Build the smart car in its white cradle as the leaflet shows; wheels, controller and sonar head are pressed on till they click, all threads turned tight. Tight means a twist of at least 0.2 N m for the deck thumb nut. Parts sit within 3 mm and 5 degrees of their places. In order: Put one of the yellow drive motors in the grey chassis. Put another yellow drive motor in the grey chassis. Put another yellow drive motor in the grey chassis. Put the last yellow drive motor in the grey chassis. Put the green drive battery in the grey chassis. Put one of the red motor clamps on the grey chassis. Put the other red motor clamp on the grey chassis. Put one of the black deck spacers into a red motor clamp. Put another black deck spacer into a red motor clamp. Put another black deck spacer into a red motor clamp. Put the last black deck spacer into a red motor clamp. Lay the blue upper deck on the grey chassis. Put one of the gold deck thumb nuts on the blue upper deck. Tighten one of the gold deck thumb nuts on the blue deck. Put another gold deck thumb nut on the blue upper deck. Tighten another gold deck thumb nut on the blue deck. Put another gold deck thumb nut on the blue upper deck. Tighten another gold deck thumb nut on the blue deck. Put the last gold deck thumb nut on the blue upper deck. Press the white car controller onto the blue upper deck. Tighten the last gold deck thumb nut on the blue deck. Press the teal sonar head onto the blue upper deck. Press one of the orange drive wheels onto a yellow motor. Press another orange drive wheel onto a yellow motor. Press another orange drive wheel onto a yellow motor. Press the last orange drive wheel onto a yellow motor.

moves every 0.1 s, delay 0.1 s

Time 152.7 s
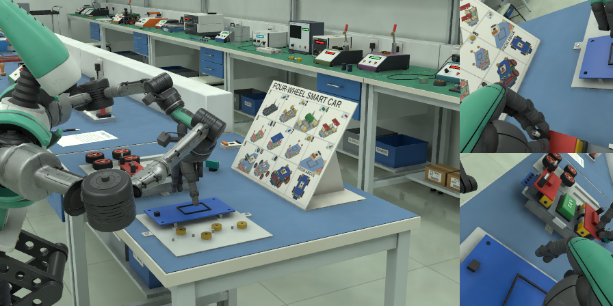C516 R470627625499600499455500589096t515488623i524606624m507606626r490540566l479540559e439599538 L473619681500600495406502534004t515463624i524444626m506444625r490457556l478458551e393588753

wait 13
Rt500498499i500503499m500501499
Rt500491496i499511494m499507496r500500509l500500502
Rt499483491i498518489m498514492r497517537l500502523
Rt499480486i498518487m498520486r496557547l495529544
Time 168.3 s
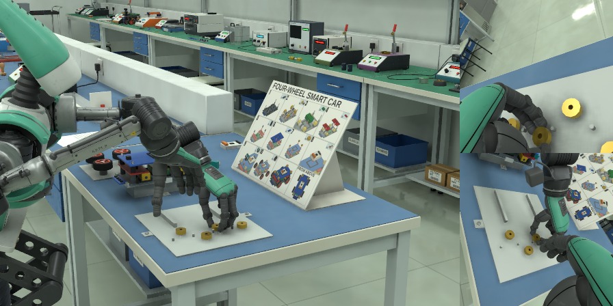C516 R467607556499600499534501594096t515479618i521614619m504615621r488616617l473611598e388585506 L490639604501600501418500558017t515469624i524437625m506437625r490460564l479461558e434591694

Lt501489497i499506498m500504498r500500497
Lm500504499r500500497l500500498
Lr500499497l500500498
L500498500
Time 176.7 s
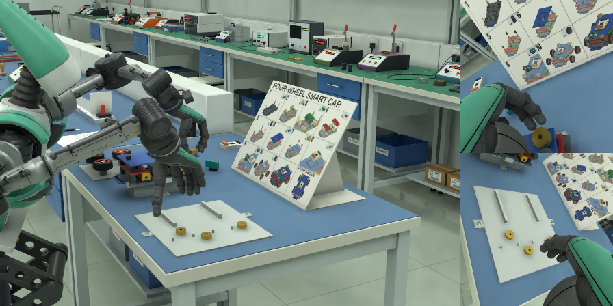C516 R467607556499600499534501594096t515479618i521614619m504615621r488616617l473611598e388585506 L473613681499600500428500431028t515475624i524433625m507432625r490460566l479461559e411567736

Li500505500m500505500
Lt500497500m500503500
L499500500500504500500t500497500i499500500
L499500500500524500500t500499500i499502500e484503516
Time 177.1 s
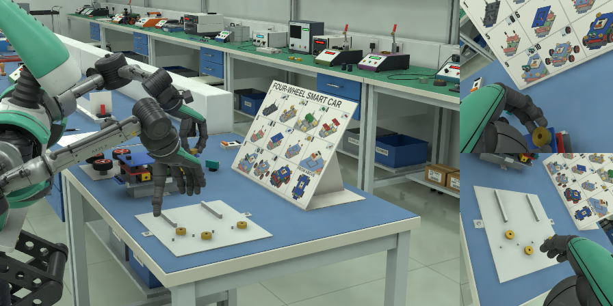C516 R467607556499600499534501594096t515479618i521614619m504615621r488616617l473611598e388585506 L473613681499600500427499431020t515471624i524437626m507437625r490460566l479461559e411567736

L499500500500547500500t500493498i499506498m499504498r500500498l500500499
L499500501499560500500t501487496i499509497m499507497r500500497l500500497e461518537
L499500501499563500500t500486496i499509497m500508497r500500497l501500497
L500499501499561499500r500500497
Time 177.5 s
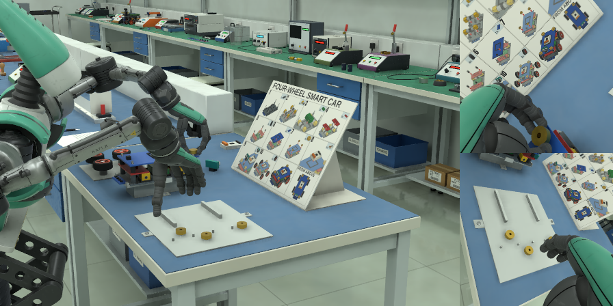C516 R467607556499600499534501594096t515479618i521614619m504615621r488616617l473611598e388585506 L473614681498600501401498487017t516469624i524438625m506437625r490460563l478461557e402571745

L500499500499559499500r500500497l501499498e480517515
L500499501499557500500t499486496l500500498
L500499501499556500500m499507497r500500497l500500498
L501499500499557500500l500500498
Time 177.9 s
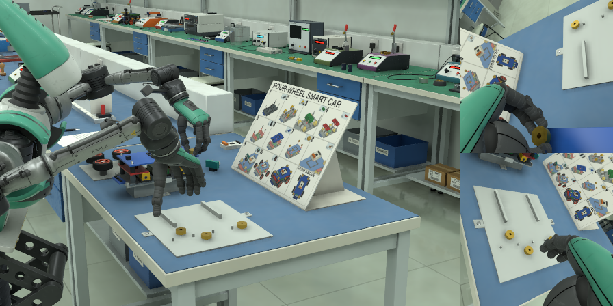C516 R467607556499600499534501594096t515479618i521614619m504615621r488616617l473611598e388586506 L473614681499600501422498563016t516469624i524438625m507438625r490460560l479460555e394578752

L501499500499560500500r500499497l500499498
L501499500498563500500e536508478
L501499500498565501500
L501499499499565501500r500499499l500499499
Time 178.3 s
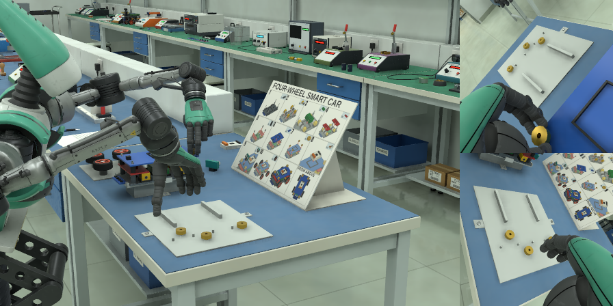C516 R467607556499600499534501594096t515479618i521614619m504615621r488616617l473611598e388586506 L473614681500600501493499600016t516469624i524438625m506438625r490459557l478459552e403583747

L500499499500565500500e546499455
L500499499500554500500
L500498499500531501500r499499499
hold
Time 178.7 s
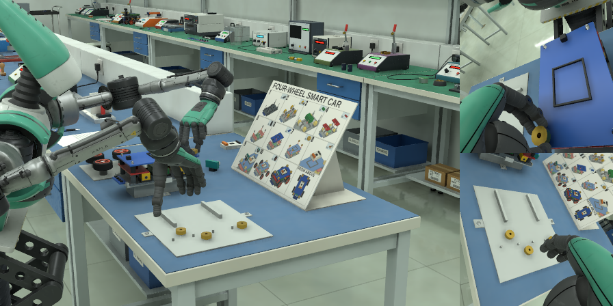C516 R467607556499600499534501594096t515479618i521614619m504615621r488616617l473611598e388586506 L473614681500600500566500575016t516469624i524438625m506438625r490458557l478458551e419583732

hold
hold
hold
hold
L499498500t498487495
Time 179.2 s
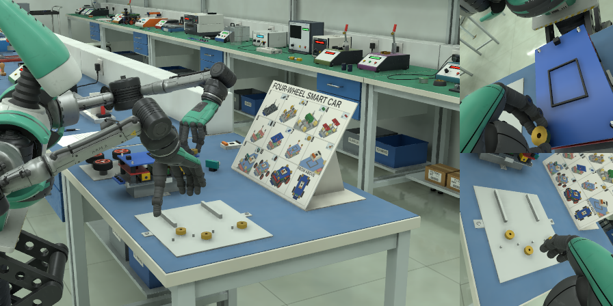C516 R467607556499600499534501594096t515479618i521614619m504615621r488616617l473611598e388586506 L473614680500600500569500572016t516469624i524438625m506437625r490458556l478458551e421583729

hold
hold
Lt500489497i499506498m500506498
L500498500500497500500t500496499i500502499m500502499
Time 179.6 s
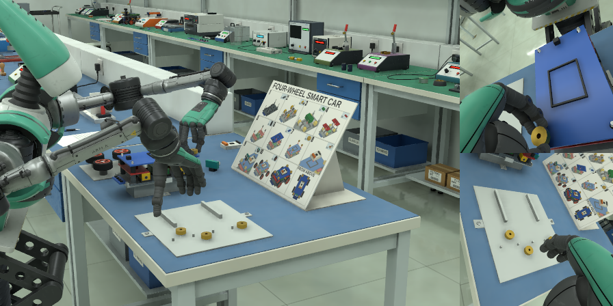C516 R467607556499600499534501594096t515479618i521614619m504615621r488616617l473611598e388586506 L473614681499600500569500572016t514470623i524438625m506437625r490458556l478458551e421583729

L500498500500476500500t500501500i500499500m500499500e485499518
L500498500500452499500t500501500i500499500m500499500
L499498501500438499500t500502500i500498500m500498500
L499500501500436500500t500502500i499498500m500498500e455498540
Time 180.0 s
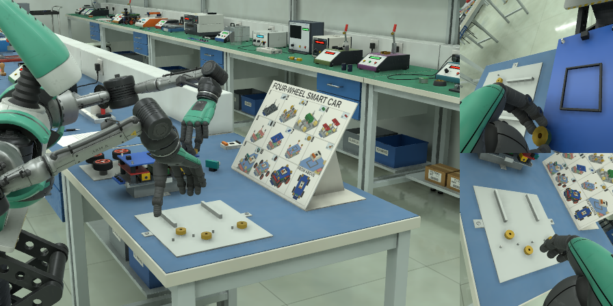C516 R467607556499600500534501594096t515479618i521614619m504615621r488616617l473611598e388585506 L473613681500600501533499594020t514471624i525436625m506436625r490458556l478458551e416583736

L499500501500436500500t501504500i499497500m500496500
L499500500500436500500t501502500
L499500500499438499500t500501500i500499500e468488517
L499499499499442499500i500499500r500500501l500500501
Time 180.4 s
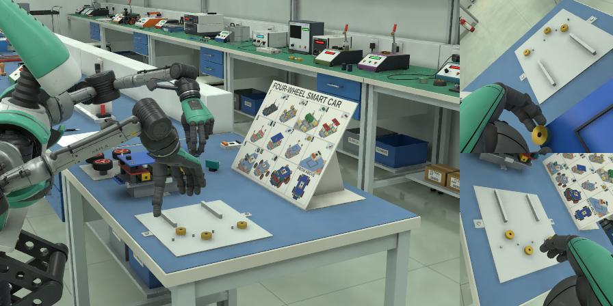C516 R467607556499600500534501594096t515479618i521614619m504615621r488616617l473611598e388585506 L473613681499600502458498591026t515474624i524433625m506432625r490458556l478458551e399581749

L499499499500444499500i500498500r500500503
L500500499500444500500t500501501r500501503l501503503
L500500499500443500500m500499500r500502507l501501503e513482490
L500500499501440500500l501502504
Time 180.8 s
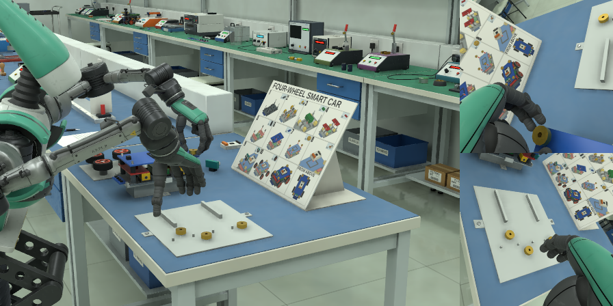C516 R467607556499600499534501594096t515479618i521614619m504615621r488616617l473611598e388586506 L473613681499600500403499525028t514475624i524431625m506432625r490459559l478460554e394576752

L500499499501437500500r500500504l501502503e534474470
L500500499501435500500r500500502l501501503
L500499500501446500500r500500502
L499500500502469500500
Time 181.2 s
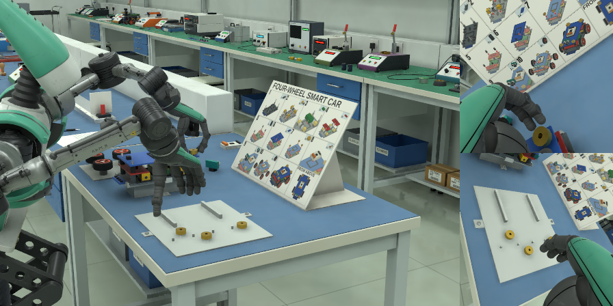C516 R467607556499600499534501594096t515479618i521614619m504615621r488616617l473611598e388585506 L473613680499600499417499444029t514475625i524431625m506431625r490460565l479462558e405567741

Ll500500501
hold
hold
Ll500499501
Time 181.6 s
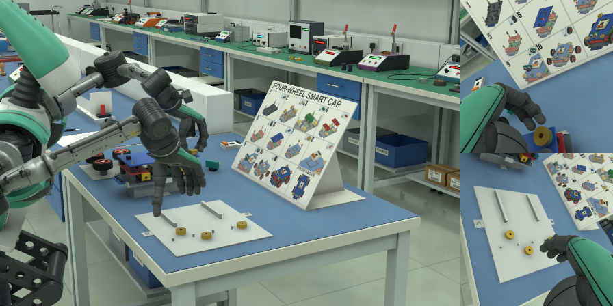C516 R467607556499600499534501594096t515479618i521614619m504615621r488616617l473611598e388585506 L472613681500600500428500431029t514475625i524431625m506431625r490460566l479462559e411565736

hold
L500501500
L500501500
hold
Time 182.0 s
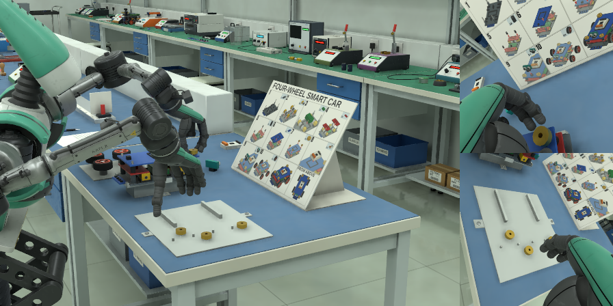C516 R467607556499600499534501594096t515479618i521614619m504615621r488616617l473611598e388585506 L473613680499600501428500431029t514475625i524431625m506431625r490460566l478461560e411565736

hold
L500500499t501497500i500503500m500502500
L501500499t501494500i500505500m500505500
L501500500500501500500i500505500
Lt500496500i500504500m500505500
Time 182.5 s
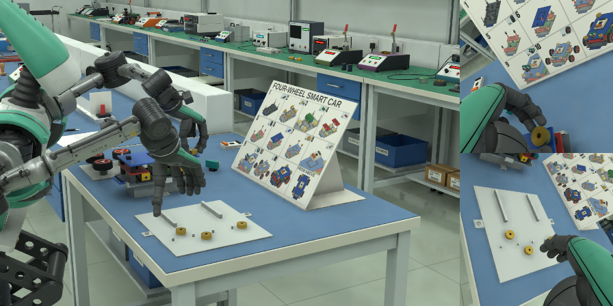C516 R467607556499600499534501594096t515479618i521614619m504615621r488616617l473611598e388585506 L473613680499600501428500431022t515472625i524435626m506434625r490460566l478461560e411565735

Lt500497499i500501500m500500499
L499500500500504500500t500492498i499503499m500502499r500500498l501500498
L500500500499524501500t501487496i499505498m500504498r500500497e484503516
L500500501499546501500t501486496i499506498m500505498r500500497l501500497
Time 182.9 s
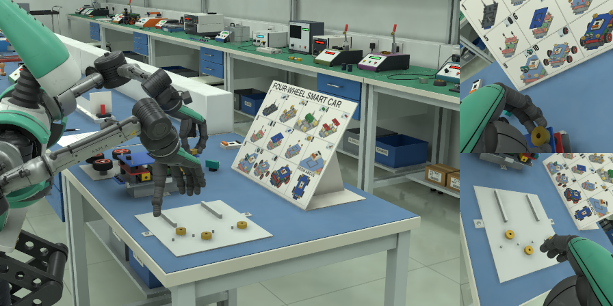C516 R467607556499600499534501594096t515479618i521614619m504615621r488616617l473611598e388585506 L473614680499600501424500435018t515469624i523437625m506436625r490460565l479461559e411566736

L499499501499560500500t501487496m500505498r500500497
L499499501499564499500t501486495i499506498m500505498r500500497l501500498e463522532
L500499501499562499500t500484495i499508498m500507498r500500497l500500498
L501499501499558499500t500485495r500500497l500500498
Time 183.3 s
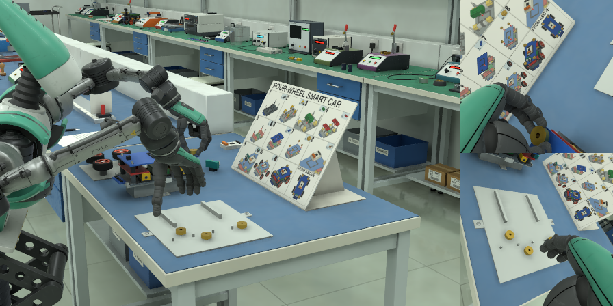C516 R467607556499600499534501594096t515479618i521614619m504615621r488616617l473611598e388586506 L473614680498600501400498510016t516468624i523437625m506437624r490460561l479461556e398572748

L501499501499556499500l500500498
L501499501499556500500r500499497l500499498
L502499500499558500500
L502499500499561500500
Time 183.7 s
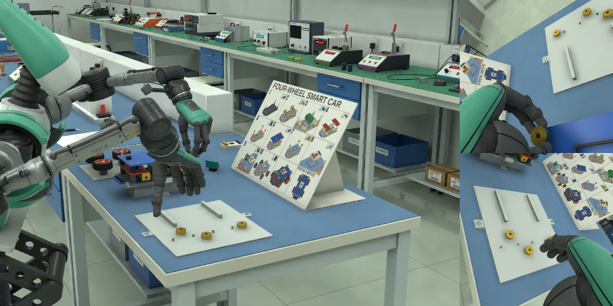C516 R467607556499600499534501594096t515479618i521614619m504615621r488616617l473611598e388585506 L473614681499600501435498576016t517469624i524438625m506437625r490459558l478460553e395579752

L501499500498563500500t499485495r500499499l500499498
L501499499498564500500
L501499499499565500500e546501461
L501499499500565500500t498485495r499499499
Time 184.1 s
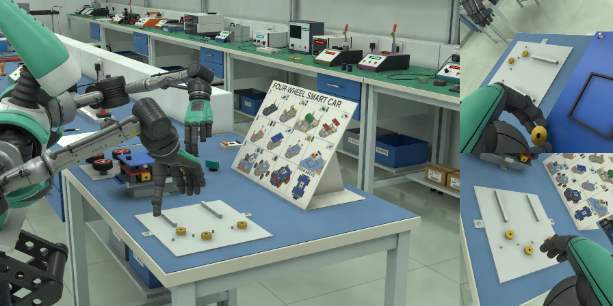C516 R467607556499600499534501594096t515479618i521614619m504615621r488616617l473611598e388585506 L473614681500600500515500599016t517469624i524438625m506437625r490458557l478459551e408584744

L501499498500554501500e535493459
L501499498500531501500
hold
hold
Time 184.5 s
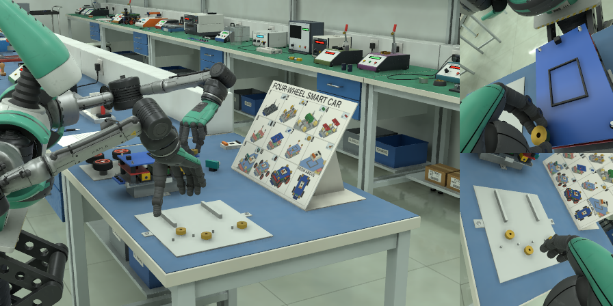C516 R467607556499600499534501594096t515479618i521614619m504615621r488616617l473611598e388586506 L473614681500600500569500573016t517469624i524438625m506437625r489458556l478459551e421583730

hold
Lt498488497i499506498m500506498r500499500
L500499499500497500500t499495499i500502499m500502499
R500500500 L500499499500476500500t500501500i500499500m500499500r500501500
L500499499500452500500i500499500m500499500r500501500e472502534
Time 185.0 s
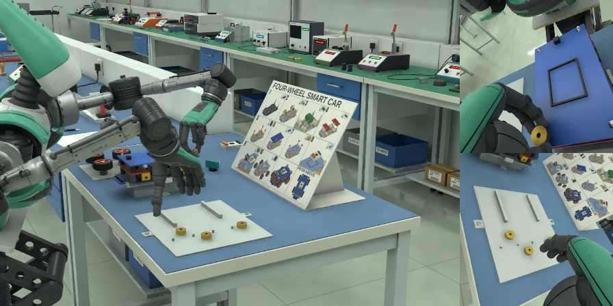C516 R467607556499600499534501594096t515479618i521614619m504615621r488616617l473611598e388586506 L473614681500600500568500573017t517469624i524437625m506437625r490457556l478459551e421583729

L499499500500438500500t500501500i500498500m500498500
L499499501500436500500t500502500i499498500m500497500e455496540
L499499500500436500500t500503500i499497500m500496500
L499499499500436500500t501503500i500497500
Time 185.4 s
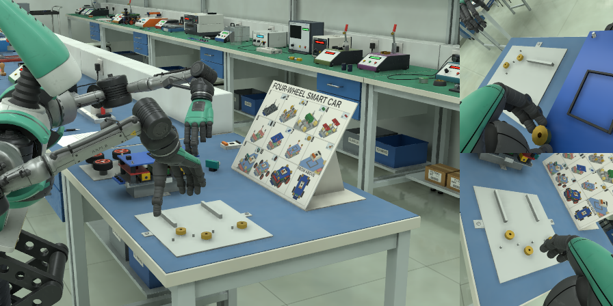C516 R467607556499600499534501594096t515479618i521614619m504615621r488616617l473611598e388585506 L474614681500600501501499600022t516472624i524435625m506434625r490458556l478459551e407583744

L498499499499439499500t500502500i500497500r500501502l500501501
L498499499499442499500t499501500r500503503l501502505e477485510
L499499499500444499500t499501500r500501506l500501504
L500499499500444500500t499501500m500499500r500500504l501501503
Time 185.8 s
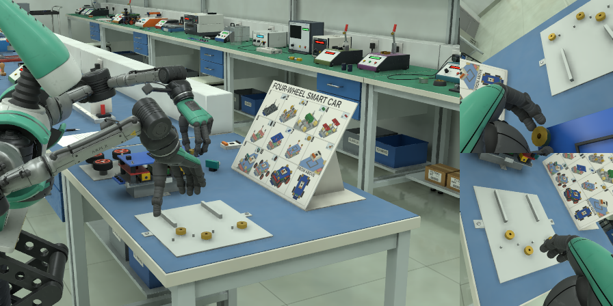C516 R467607556499600499534501594096t515479618i521614619m504615621r488616617l473611598e388586506 L473614681499600500426499567028t516474624i524431625m506432625r490460558l478460553e394579752

L500499499500443500500r500500503l500500502
L500500499500440500500r500500502e526478478
L500499499501437500500r500500502l500500502
L500499499501435501500r500500502
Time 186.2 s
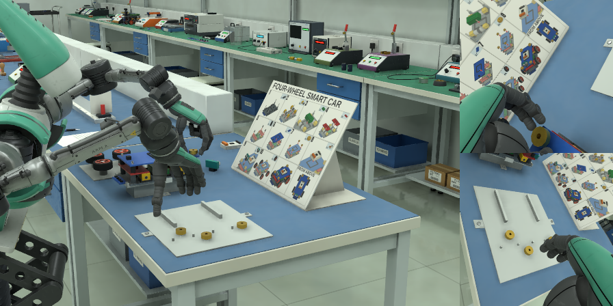C516 R467607556499600499534501594096t515479618i521614619m504615621r488616617l473611598e388586506 L473614680499600499400499495029t515475624i524431626m506431625r490460563l478461556e398572748

L500499500501446501500r500500502l501500502e535483464
L500500500502470500500r500500502
L499499501502490500500
Ll500500501
